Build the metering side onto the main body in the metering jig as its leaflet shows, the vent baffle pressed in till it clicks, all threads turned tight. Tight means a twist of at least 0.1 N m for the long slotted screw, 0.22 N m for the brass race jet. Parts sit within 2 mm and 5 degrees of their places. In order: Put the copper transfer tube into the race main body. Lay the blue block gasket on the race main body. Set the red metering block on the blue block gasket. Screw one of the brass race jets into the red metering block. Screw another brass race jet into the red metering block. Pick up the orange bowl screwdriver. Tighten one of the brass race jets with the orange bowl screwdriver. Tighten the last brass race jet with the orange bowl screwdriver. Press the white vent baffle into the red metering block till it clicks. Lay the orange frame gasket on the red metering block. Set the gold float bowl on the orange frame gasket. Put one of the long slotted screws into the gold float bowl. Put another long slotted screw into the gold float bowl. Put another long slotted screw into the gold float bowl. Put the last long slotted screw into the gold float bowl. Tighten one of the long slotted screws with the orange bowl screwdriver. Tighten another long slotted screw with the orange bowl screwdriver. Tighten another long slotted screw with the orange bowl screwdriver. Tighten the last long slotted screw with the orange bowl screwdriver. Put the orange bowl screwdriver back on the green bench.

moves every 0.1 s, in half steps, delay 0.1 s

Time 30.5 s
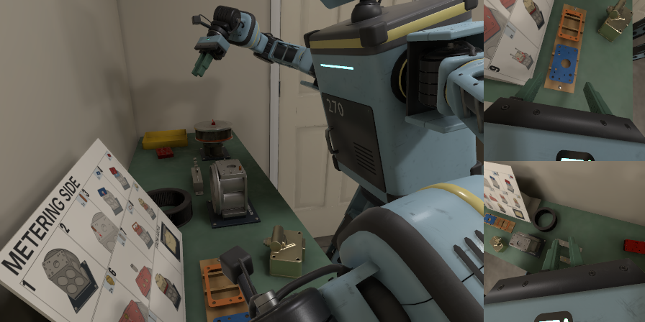C520 R464519504454577455431501573017e528503590 L499591319487577563598500520079e572524316

R498498504500500502500
hold
hold
L498512506
L495526514
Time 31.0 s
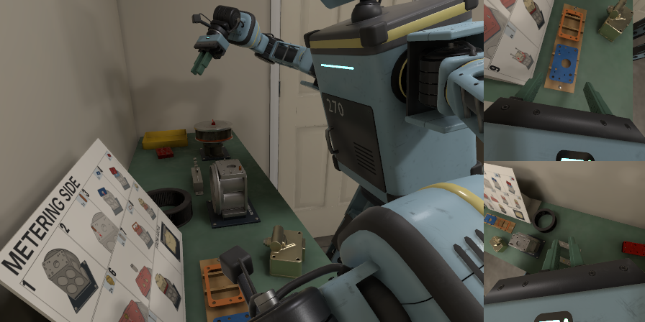C520 R464519504453576455431500572017e529503590 L499591319487577563598500521079e572524316

L493538522
L492542526
L492544526
L495542522
